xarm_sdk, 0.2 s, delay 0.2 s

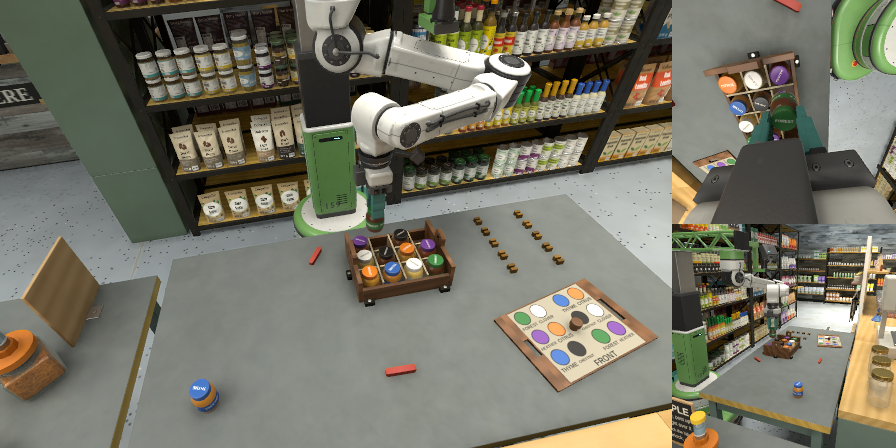R 582 19 163, 0 0 -100, -100 0 0, 35. Base. Camera 1214 -147 689, -75 9 -66, 17 98 -7
arm.set_servo_cartesian([582.3, 19.0, 162.6, -179.8, -0.1, -90.1])
arm.set_gripper_position(315)
base.move(0.0, 0.0, 0.0)

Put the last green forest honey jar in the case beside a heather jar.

arm.set_servo_cartesian([583.7, 32.5, 139.2, -179.7, 0.0, -90.1])
arm.set_gripper_position(225)
